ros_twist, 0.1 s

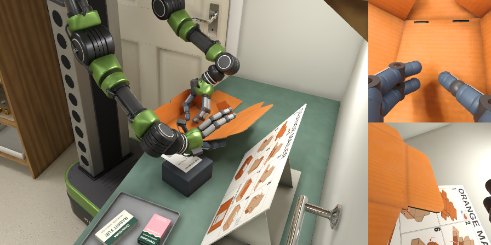R 643 -74 169, 37 93 6, 17 -13 98, 126, tips 0 -75 145, 12 74 147, -12 74 147. L 423 36 35, 20 -68 -71, -98 -7 -21, 20, tips 0 19 146, 12 -18 146, -12 -18 146. Base. Camera 1133 -834 908, -51 59 -62, 75 67 2

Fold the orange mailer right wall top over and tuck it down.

right_twist: {linear: {x: 0.000, y: 0.000, z: 0.000}, angular: {x: 0.00, y: 0.00, z: 0.00}}
right_gripper: {position: 0.126}
right_thumb: {thumb_x: 0.000, thumb_y: 0.000, thumb_z: 0.000}
right_index: {index_x: 0.000, index_y: 0.000, index_z: 0.000}
right_middle: {middle_x: 0.000, middle_y: 0.000, middle_z: 0.000}
left_twist: {linear: {x: 0.001, y: 0.045, z: 0.129}, angular: {x: -0.33, y: -0.11, z: 0.09}}
left_gripper: {position: 0.020}
left_thumb: {thumb_x: 0.000, thumb_y: 0.000, thumb_z: 0.000}
left_index: {index_x: 0.000, index_y: 0.000, index_z: 0.000}
left_middle: {middle_x: 0.000, middle_y: 0.000, middle_z: 0.000}
cmd_vel: {linear: {x: 0.000, y: 0.000}, angular: {z: 0.00}}
